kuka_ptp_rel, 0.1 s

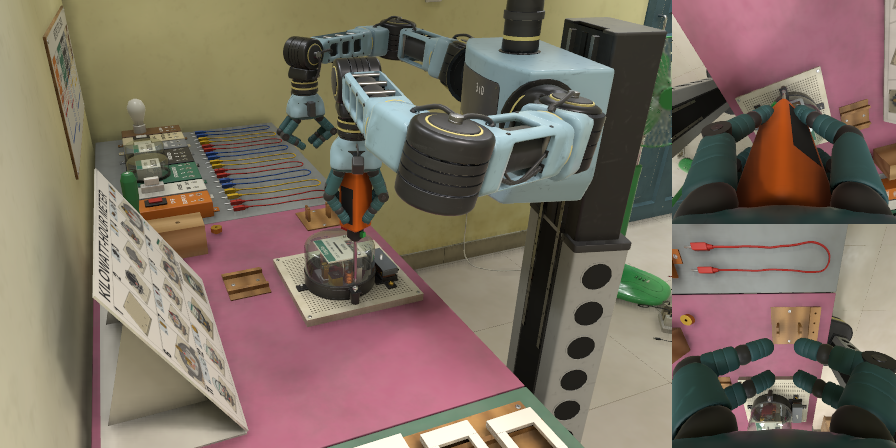R joints 105 73 -101 118 -85 91 28, 414 -300 170, 0 0 -100, -96 -27 0, 17, tips 18 -16 109, 19 17 109, -19 17 109, -19 -17 109. L joints 98 44 -86 128 -80 94 79, 347 109 199, 0 0 -100, 100 -9 0, 19, tips 19 17 130, 19 -18 130, -19 -17 130, -19 17 130. Torso joints 675. Base. Camera 447 973 612, -7 -89 -45, -100 8 -1

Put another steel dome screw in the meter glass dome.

R: GRIP(16.8)
L: PTP_REL {A1 -0.22, A2 0.00, A3 -0.19, A4 0.12, A5 -0.33, A6 -0.19, A7 0.08}
L: GRIP(4.6)
L: SET_middle({middle_x 0.0, middle_y 0.0, middle_z -1.0})
L: SET_ring({ring_x 0.0, ring_y 0.0, ring_z -1.0})
